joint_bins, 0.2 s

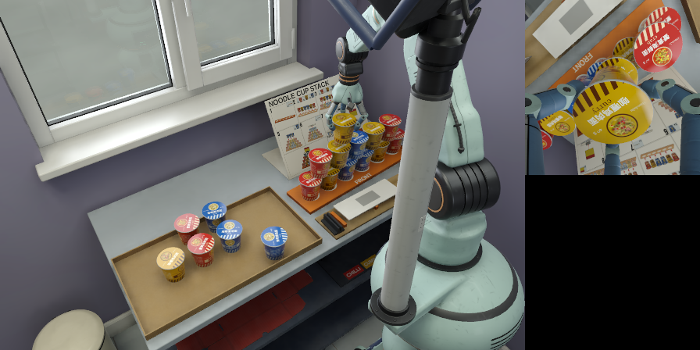R joints 18 29 100 2 47 -42, 488 -153 266, 0 0 -100, 92 40 0, 69, tips 0 -42 146, 36 22 146, -37 21 146. Torso joints 322. Base. Camera -333 659 1014, 65 -39 -65, -55 -84 -4

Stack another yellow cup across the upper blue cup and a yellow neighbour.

138 136 113 129 136 116 97 128 128 128 128 128 128 128 128 128 128 128 128 128
